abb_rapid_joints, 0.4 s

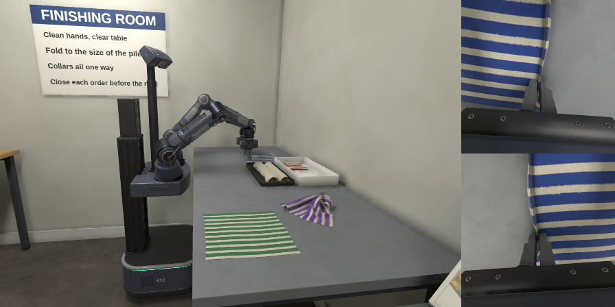R joints -15 56 21 66 -39 72 -45, 562 14 13, 6 0 -100, 100 0 6, 5. L joints -9 42 3 79 -25 62 -67, 562 150 13, 6 0 -100, -100 0 -6, 5. Torso joints 369. Base. Camera 206 -1507 401, 15 96 -22, 99 -15 1
T_ROB_R: MoveAbsJ [-15.4,56.2,21.4,66.3,-39.2,71.7,-45.2], vmax, fine, tool0;
T_ROB_R: g_MoveTo 5.0;
T_ROB_L: MoveAbsJ [-8.6,41.9,2.7,78.8,-25.2,61.8,-67.4], vmax, fine, tool0;
T_ROB_L: g_MoveTo 4.9;
Set_torso [369.1];
Set_base [0.0,0.0,0.0];

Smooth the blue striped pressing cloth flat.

T_ROB_R: MoveAbsJ [-15.5,56.0,21.8,65.7,-38.3,73.5,-45.7], vmax, fine, tool0;
T_ROB_R: g_MoveTo 7.5;
T_ROB_L: MoveAbsJ [-8.7,41.4,3.0,78.4,-24.6,63.8,-67.8], vmax, fine, tool0;
T_ROB_L: g_MoveTo 7.5;
Set_base [0.1,-0.1,0.0];
